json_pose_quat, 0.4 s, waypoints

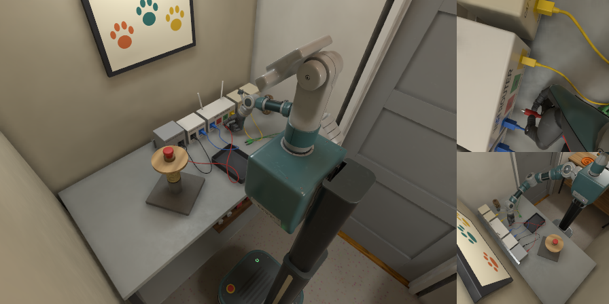R 617 -300 38, 42 79 -44, 0 -49 -87, 0, tips 19 35 107, 19 56 107, 6 45 63, -10 43 56, -22 42 51. Base. Camera -142 439 961, 48 -49 -73, -70 -71 2
{"arm": {"position": [0.617, -0.300, 0.038], "rotation": [0.495, -0.842, 0.108, -0.185], "gripper": 0.000, "thumb": [0.019, 0.035, 0.107], "index": [0.019, 0.056, 0.107], "middle": [0.006, 0.045, 0.063], "ring": [-0.010, 0.043, 0.056], "little": [-0.022, 0.042, 0.051]}, "base": [0.000, 0.000, 0.000]}

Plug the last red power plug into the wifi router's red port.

{"arm": {"position": [0.623, -0.301, 0.038], "rotation": [0.493, -0.847, 0.124, -0.159], "thumb": [0.020, 0.046, 0.101], "index": [0.020, 0.047, 0.102], "middle": [0.006, 0.044, 0.063], "little": [-0.021, 0.041, 0.051]}}
